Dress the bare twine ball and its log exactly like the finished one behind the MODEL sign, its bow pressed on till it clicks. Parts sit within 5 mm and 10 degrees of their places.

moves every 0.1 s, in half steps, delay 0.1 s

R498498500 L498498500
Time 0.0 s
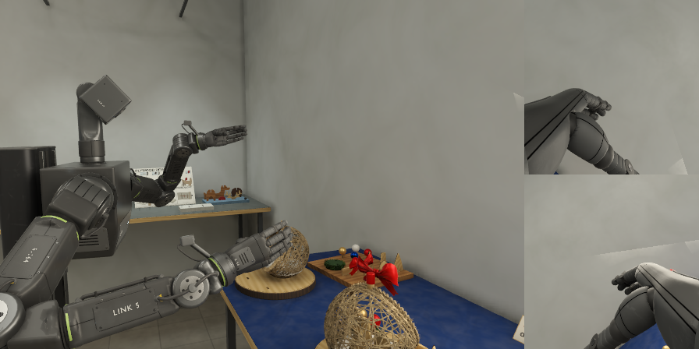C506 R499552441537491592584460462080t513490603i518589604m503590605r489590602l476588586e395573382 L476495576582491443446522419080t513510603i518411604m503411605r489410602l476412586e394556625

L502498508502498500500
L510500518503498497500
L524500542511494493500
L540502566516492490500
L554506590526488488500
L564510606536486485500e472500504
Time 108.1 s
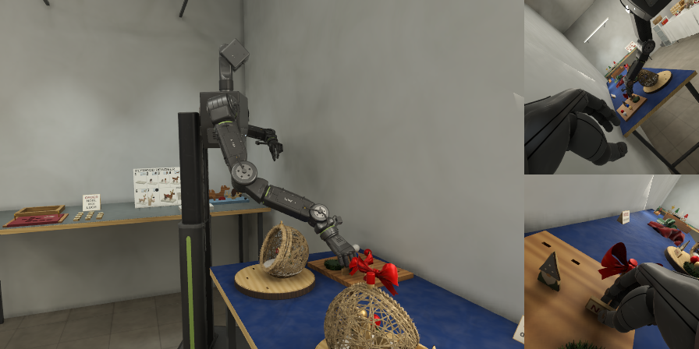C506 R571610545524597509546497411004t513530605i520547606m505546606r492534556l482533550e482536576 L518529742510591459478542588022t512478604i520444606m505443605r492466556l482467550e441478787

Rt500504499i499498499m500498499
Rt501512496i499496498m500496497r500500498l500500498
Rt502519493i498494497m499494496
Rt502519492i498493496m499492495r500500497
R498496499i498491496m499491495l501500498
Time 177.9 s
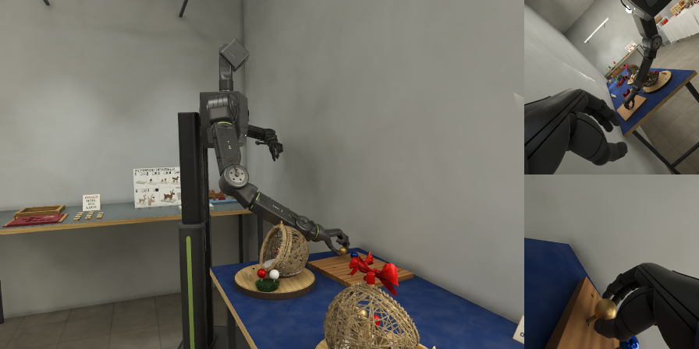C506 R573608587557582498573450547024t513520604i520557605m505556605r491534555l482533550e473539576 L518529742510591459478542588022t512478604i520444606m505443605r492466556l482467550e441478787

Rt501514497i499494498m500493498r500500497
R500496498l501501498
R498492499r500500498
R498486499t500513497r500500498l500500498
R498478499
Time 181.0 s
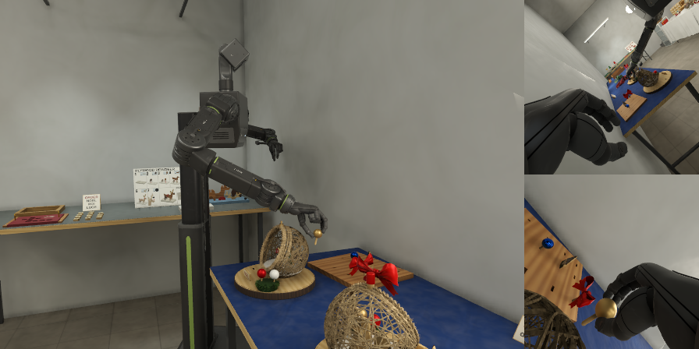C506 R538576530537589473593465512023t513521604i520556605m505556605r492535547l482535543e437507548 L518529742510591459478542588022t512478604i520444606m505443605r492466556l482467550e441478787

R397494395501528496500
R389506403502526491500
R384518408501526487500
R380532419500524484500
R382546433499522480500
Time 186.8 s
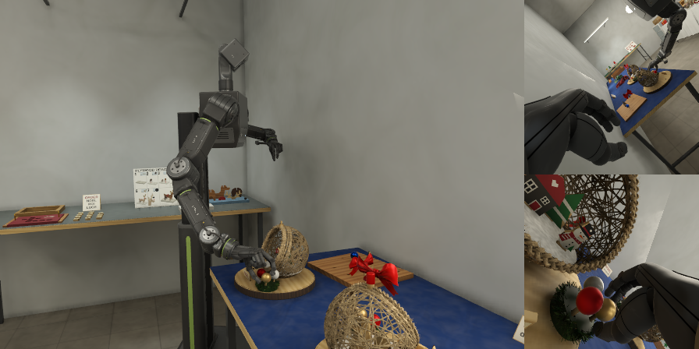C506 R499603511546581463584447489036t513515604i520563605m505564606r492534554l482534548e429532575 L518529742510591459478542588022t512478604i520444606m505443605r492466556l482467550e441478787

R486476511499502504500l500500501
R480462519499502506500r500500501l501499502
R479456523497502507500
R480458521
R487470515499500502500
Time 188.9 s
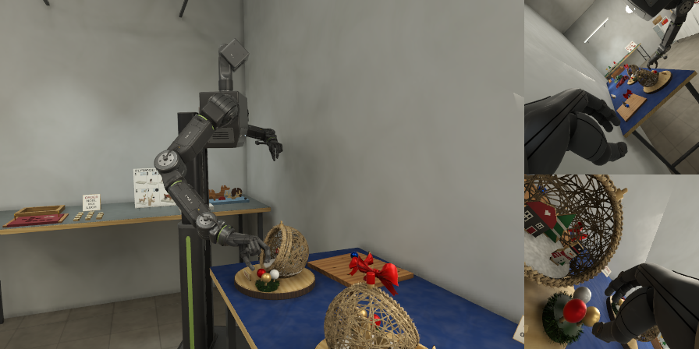C506 R495595515542582461586451489039t512512605i519568606m505559603r492534556l482533550e417526577 L518529742510591459478542588022t512478604i520444606m505443605r492466556l482467550e441478787

Rt500479499i495520498m500477466
Rt500483498i495514497m501487468
Rt500490498m501495480
Ri498502499
Rm500500497
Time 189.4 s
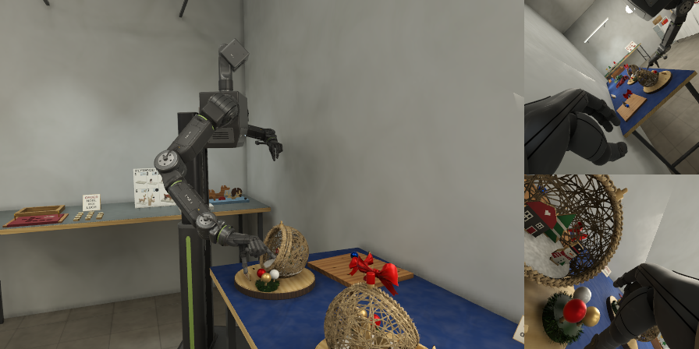C506 R495595515542582461586451489059t512490603i513587604m505536563r492534556l482533550e417526577 L518529742510591459478542588022t512478604i520444606m505443605r492466556l482467550e441478787

hold
Rt500505501i500498500
R508492498501500498500t500511501i500493501
R517480494503500495500t500515501i500488501
R540458488506500490500t500513500i500491499
R562438483509500486500t500512500
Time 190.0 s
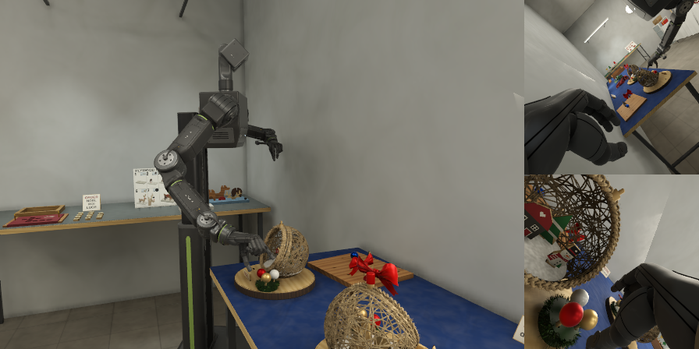C506 R497592515544582462585449488039t513504605i513574606m505537562r492534556l482533550e418525576 L517529742510591459478542588022t512478604i520444606m505443605r492466556l482467550e441478787

R587422484510498483500t500506500i500494499
R605414485512498481500t500506500
R622414494510496483500t500504500i500494500
R630418502509496488500i500495500
R637428513504494493500t500499500i500498500
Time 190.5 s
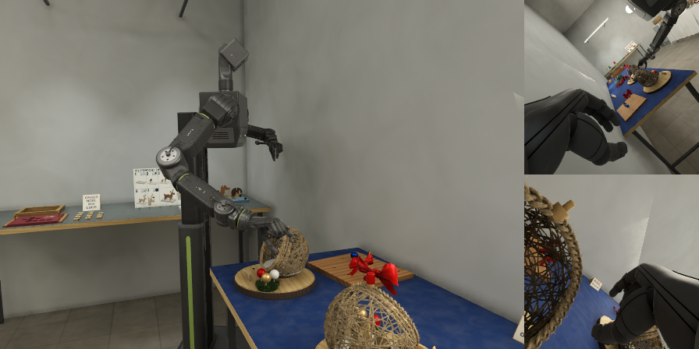C506 R515578513552579468580442485027t513513605i513567605m505537562r492534556l482533550e421522569 L518529742510591459478542588022t512478604i520444606m505443605r492466556l482467550e441478787

R641440524501490498500t500505499i500494499m500500499r500500499l500500499
R643458538495488503500t500499500i500499500m501500500r499500500l500500501
R643474550486486511500t500505500i500495500r500500499l500501500
R640492563477482518500t500499500i500501500m500500501r500500501l500500501
R637508575471480523500i500501500
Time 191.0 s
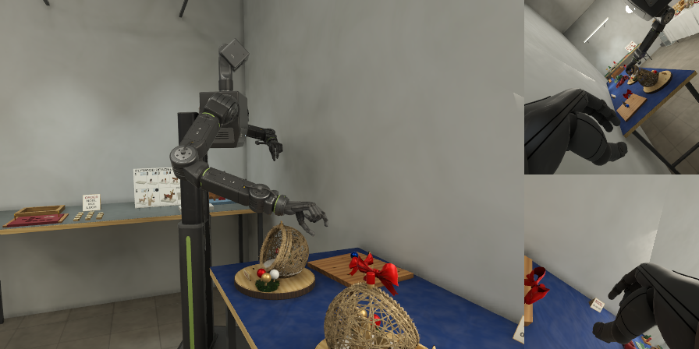C506 R546569520552580470582443494021t513516604i513562605m506537562r492534555l482533550e438521557 L518529742510591459478542588022t512478604i520444606m505443605r492466556l482467550e441478787

R628526583463478527500
R622540590455476529500
R613554595452474532500r500500499
R606564600448474533500
R598572602446474533500
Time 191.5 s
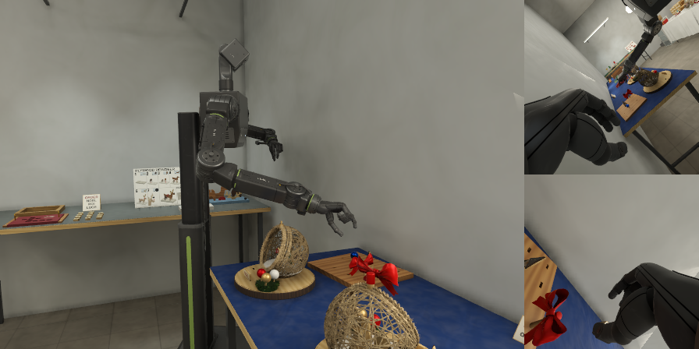C506 R567576535544579456590460518024t513514604i513564605m505537563r492534556l482533550e456524555 L518529742510591459478542588022t512478604i520444606m505443605r492466556l482467550e441478787

R591580606444474534500
R582580604446474531500
R572578598449476528500e605532572
R554564582458480522500e585526566
R539550563469486516500e565518557
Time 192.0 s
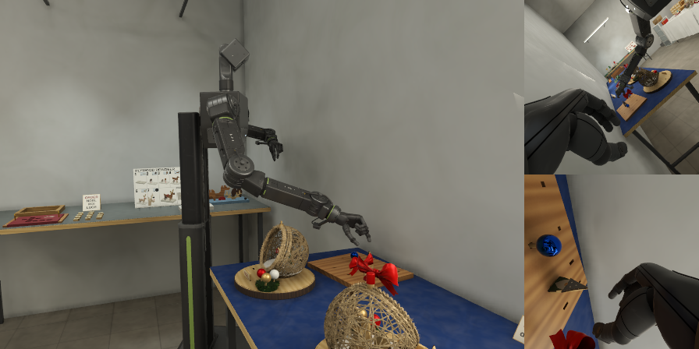C506 R585593555536566435590493543024t513514604i513564605m505537563r492533555l482533550e481531568 L518529742510591459478542588022t512478604i520444606m505443605r492466556l482467550e441478787

R522530540480492509500
R509516520
hold
hold
hold
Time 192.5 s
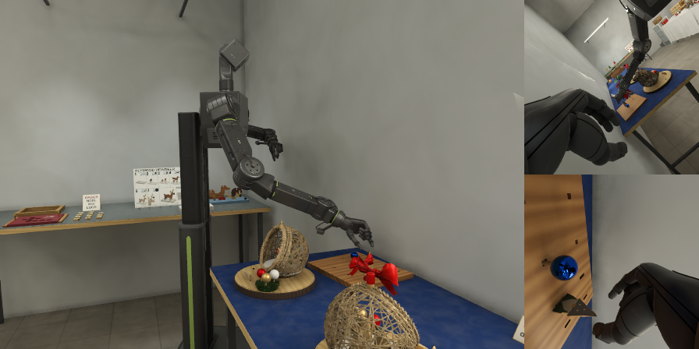C506 R588596560536562430589500546024t513514604i513564605m505537563r492533555l482533550e486533573 L518529742510591459478542588022t512478604i520444606m505443605r492466556l482467550e441478787

hold
hold
hold
R496498499
hold
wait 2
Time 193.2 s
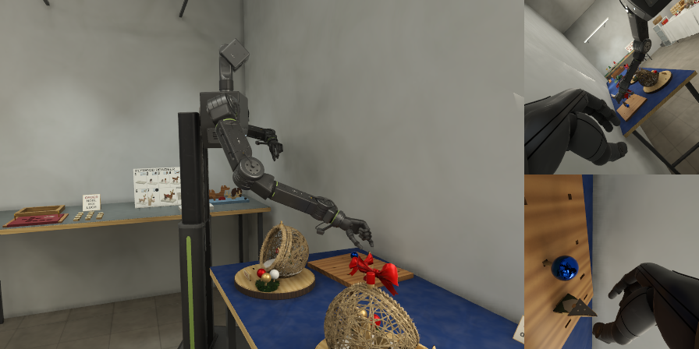C506 R588596560536562430589500546024t513514604i513564605m505537563r492533555l482533550e486533572 L518529742510591459478542588022t512478604i520444606m505443605r492466556l482467550e441478787

R498498499
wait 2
R498500499
R498508499e500508500 L498506499e500508500
R498522499e502522500 L498522499e500522500
R498538500e502538500 L498540499e500540500
R498548500e500550500 L498550499e500550500
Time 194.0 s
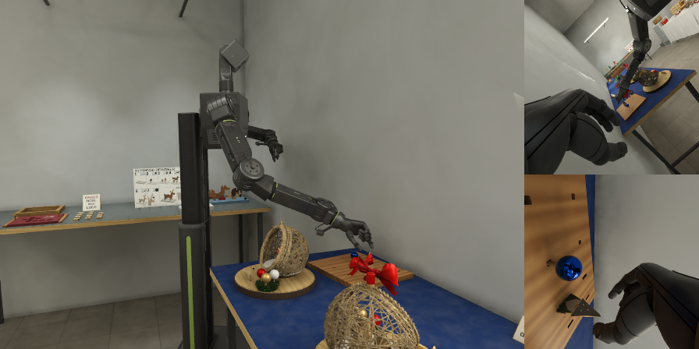C506 R588599560536562430589500546024t513514604i513564605m505537563r492533555l482533550e486535572 L518532742510591459478542588022t512478604i520444606m505443605r492466556l482467550e441481787

R498548500e500550498 L498548499e500552500
R498536499e500538498 L498534499e500538500
Re500522498
hold
hold
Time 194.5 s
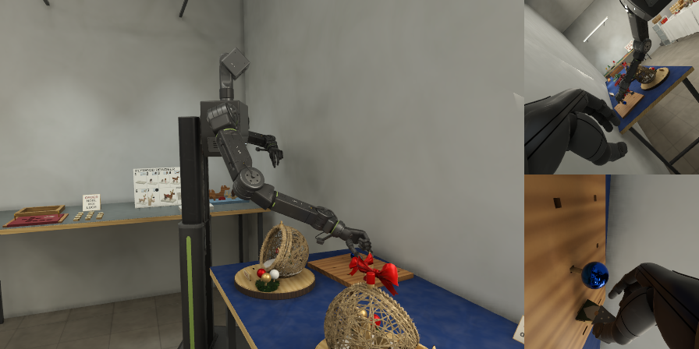C506 R588606560536562430589500546024t513514604i513564605m505537563r492533555l482533550e486542572 L518538742510591459478542588022t512478604i520444606m505443605r492466556l482467550e441487787

hold
L498500500
R501504496
R504510491
R507518484
R508522480
